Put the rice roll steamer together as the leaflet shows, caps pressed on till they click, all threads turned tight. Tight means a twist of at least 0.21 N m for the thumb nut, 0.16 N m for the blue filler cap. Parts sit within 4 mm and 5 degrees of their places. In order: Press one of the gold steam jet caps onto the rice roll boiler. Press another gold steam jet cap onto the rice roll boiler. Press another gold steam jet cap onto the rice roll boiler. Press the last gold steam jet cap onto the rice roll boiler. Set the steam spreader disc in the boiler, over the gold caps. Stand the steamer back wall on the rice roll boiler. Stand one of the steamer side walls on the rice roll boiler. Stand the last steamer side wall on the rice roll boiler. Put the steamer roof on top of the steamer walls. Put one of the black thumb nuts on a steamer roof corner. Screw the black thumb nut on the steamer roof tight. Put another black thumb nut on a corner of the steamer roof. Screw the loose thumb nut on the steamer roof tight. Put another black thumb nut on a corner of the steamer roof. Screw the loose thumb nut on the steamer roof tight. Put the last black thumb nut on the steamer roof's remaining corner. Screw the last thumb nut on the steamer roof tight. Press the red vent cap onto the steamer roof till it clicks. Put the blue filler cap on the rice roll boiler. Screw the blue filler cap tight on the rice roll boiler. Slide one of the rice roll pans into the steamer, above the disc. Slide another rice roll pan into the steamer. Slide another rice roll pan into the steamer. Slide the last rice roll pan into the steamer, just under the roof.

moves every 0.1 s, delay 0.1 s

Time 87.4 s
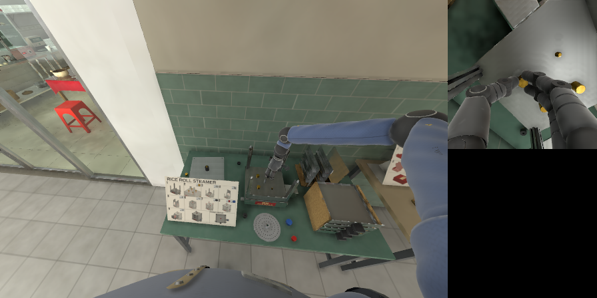C546 R584719400500600500429500430006t500482676i515507677m485514678e645570337

R498505500t500515493i500495498m500483492e497505501
R498507499t500517493i500493498m500482492e497507501
Ri500494498e498505501
hold
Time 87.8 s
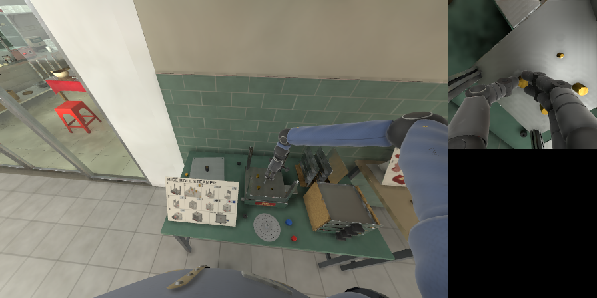C545 R584722401500600500429500430006t500482676i515507677m485514677e644572338

Rt500517493i500489495m500486496
hold
Rt500513495i500492496m500489496
R498501499t500504498i500497499m500496498
R498497499t500499500i500501501m500500499
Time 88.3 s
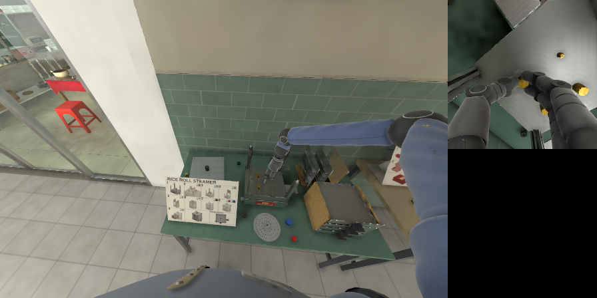C545 R584721401500600500429500430006t500482676i515506677m485514677e645571338

R498496500t500498500i500503501m500502500
Rt500497500i500504500m500503500
Rt500496500i500505500m500504500
Rt500492500i500518500m500509500
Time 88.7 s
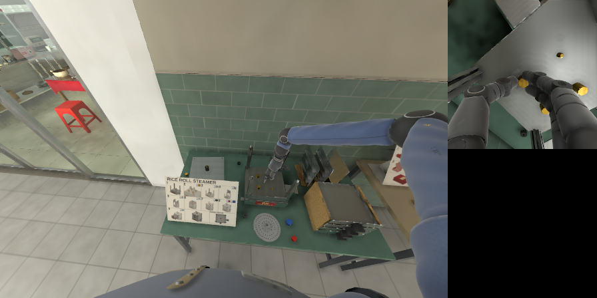C546 R584720400500600500429500430012t500479676i515509677m485517677e645570337

Rt500495500i500521500m500509500
Rm500506501
R499497499t500500501i500505501m500502501
R500491499t500500501i500499501
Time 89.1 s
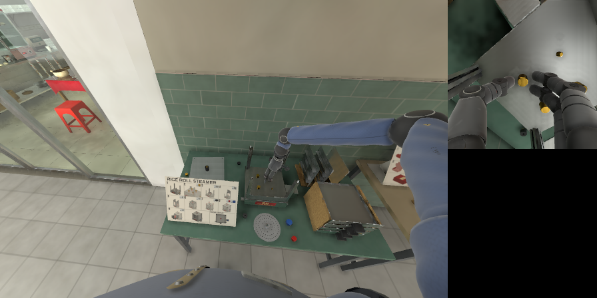C546 R584720400500600500429500430032t500473676i515529677m485526678e645570337

R500482499i500497501
R499472499
R499465498e507481496
R499457499500500500500e509475494
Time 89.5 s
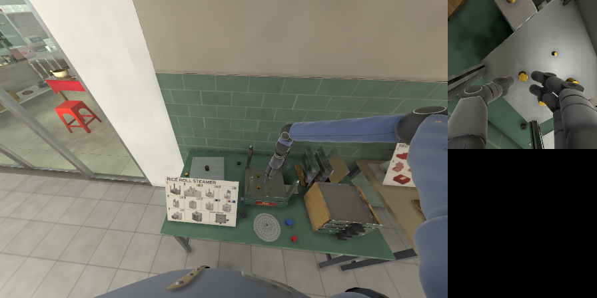C546 R584712400500600500429500430030t500473677i515526678m485526678e647566336

R498453499e507474496
R499453499e507476495
R500455499e507478495
R499461499e505480496
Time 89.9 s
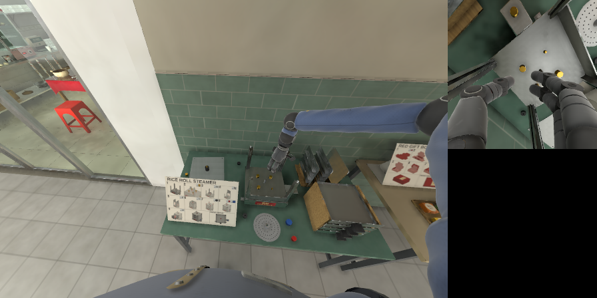C546 R584694400500600501429500430030t500473677i515526678m485526678e651556333

R498469499e502485498
R499477500e501488499
R499484499e501493499
R499491499
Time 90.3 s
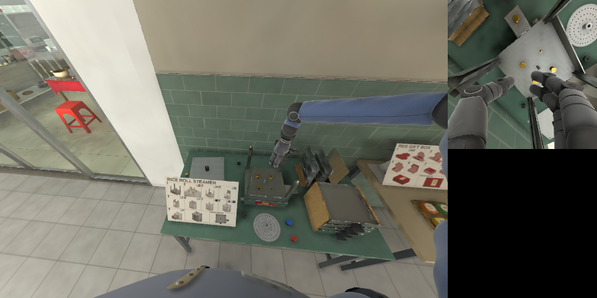C546 R584682400500600500429500430030t500473677i515526678m485526678e653548332

hold
hold
hold
hold
B500501500
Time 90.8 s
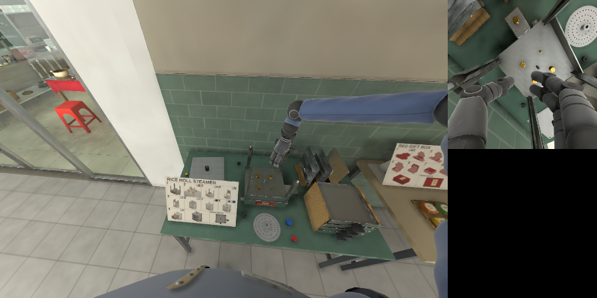C546 R584681400500600500429500430030t500473677i515526678m485526678e653547332

B500509500
B499523499
R496498499 B499538499
B499549499
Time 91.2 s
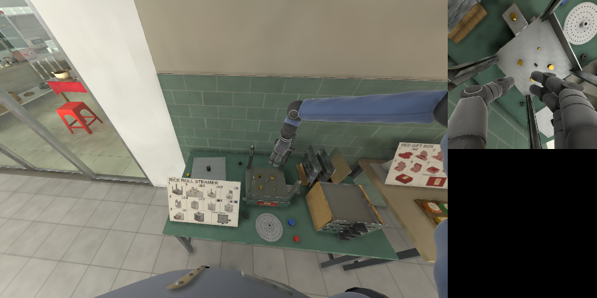C546 R582681400499600500429500430030t500473677i515526678m485526678e651547332

B499555499
B499556499
B499551499
B499541499
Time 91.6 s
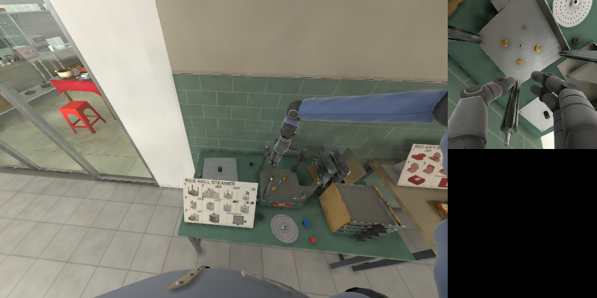C546 R584680400501600500429500430030t500473677i515526678m485526678e656547332

B499527500
hold
hold
hold
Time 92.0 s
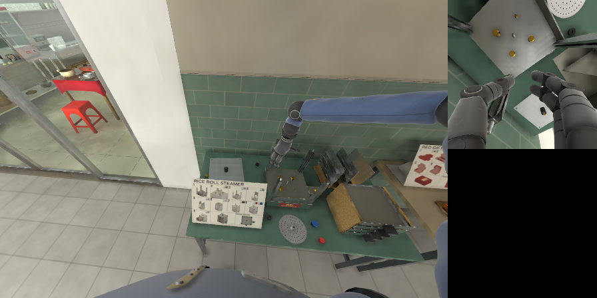C546 R585680400500600500429500430030t500473677i515526678m485526678e655547331

hold
hold
hold
hold
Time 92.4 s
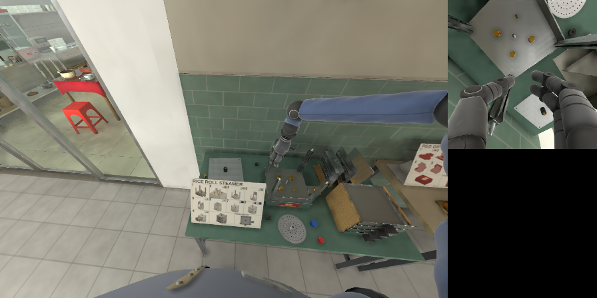C546 R583681400500600500429500430030t500473677i515526678m485526678e652547332

hold
hold
hold
R498489499t500499500i500501500m500501500
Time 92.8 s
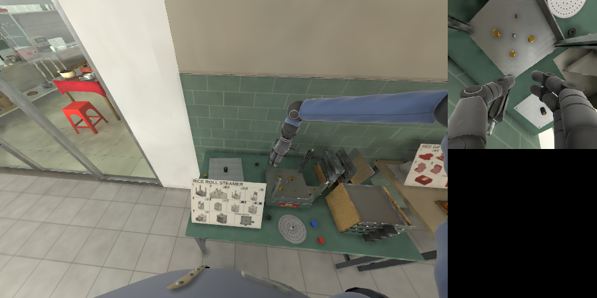C546 R584681400500600500429500430030t500473677i515526678m485526678e653547332

R494482499
R482487497500501500500
R468499495500503500500
R457511494500504499500e478511520
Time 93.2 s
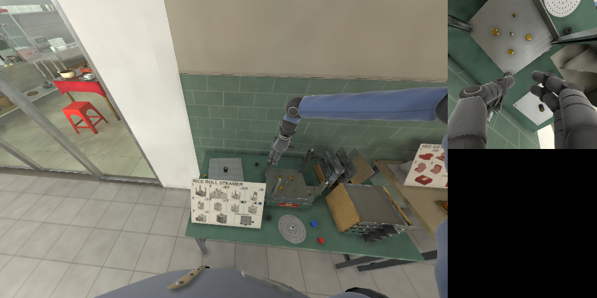C546 R579677400500600500428500430032t500472677i515527678m485526678e652545332

R451519494500504499500e471514525
R448522493500504500500e468517525
R448520493500504500500
R449522491500504500500
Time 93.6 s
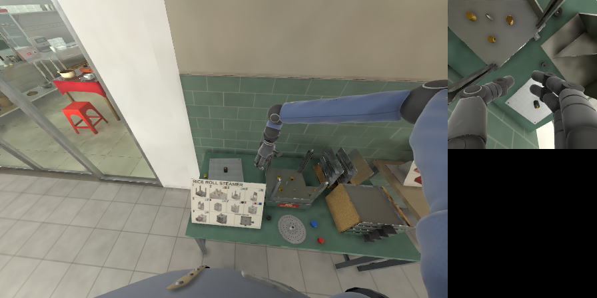C546 R559686397501600500424500435032t500472677i515527678m485526678e641551341

R448521492500504501500
R447521494501504501500
R448522495501504500500e460521521
R448522497500504500500
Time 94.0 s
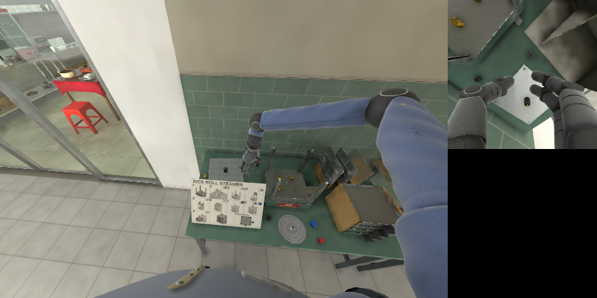C546 R538695395500600500420500440032t500472677i515527678m485526678e626560351

R448521501500504500500
R449521506501504500500
R449522509501504500500e452524515
R449522513501505501500e452521513
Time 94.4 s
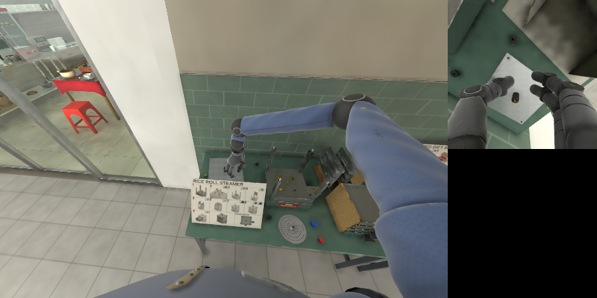C546 R517704396501600500417500445032t500472677i515527678m485526678e608568358

R451521516501505501500
R452521518501504500500
R452521518501504500500
R451521518501504500500
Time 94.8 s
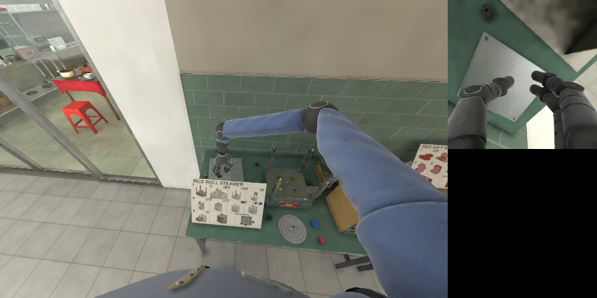C546 R496714403500600499413500450032t500472677i515527678m485526678e586577363

R452521517501504500500
R453520517501504500500e442519500
R456520516501504500500
R463517514502503500500
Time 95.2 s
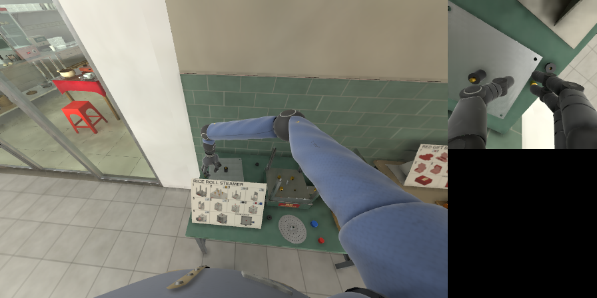C546 R477723410500600499410500455032t500472677i515527678m485526678e563586364

R472516510502502500500
R484514506
R493512502
R499507501
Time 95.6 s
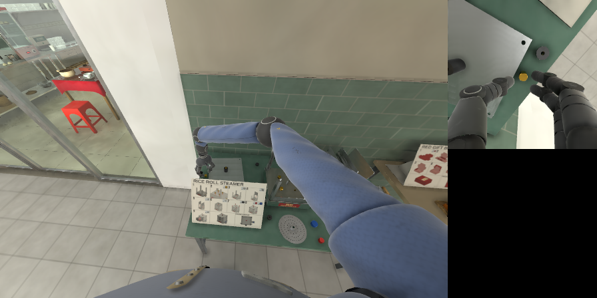C546 R467730414501600499409500458032t500472677i515527678m485527678e547592362

hold
hold
hold
hold
